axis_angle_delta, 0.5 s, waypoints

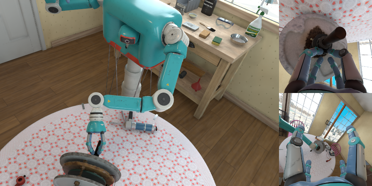R 379 -144 630, 31 95 -7, 91 -32 -27, 126, tips 0 -73 123, 72 0 123, 0 72 123, -72 0 123. L 594 369 169, 51 64 -57, -80 11 -59, 21, tips 0 17 123, 17 0 123, 0 -17 123, -17 0 123. Camera 856 741 986, -56 -43 -70, -70 70 13

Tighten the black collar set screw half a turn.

right position: 0.0 0.0 0.0
left position: -0.1 -0.1 -0.3; rotation: -0.83 -0.55 0.02 1.3; gripper: 0.8; thumb: 0.0 -0.7 -0.3; index: -0.9 0.0 -0.4; middle: 0.0 0.8 -0.4; ring: 0.9 0.0 -0.4
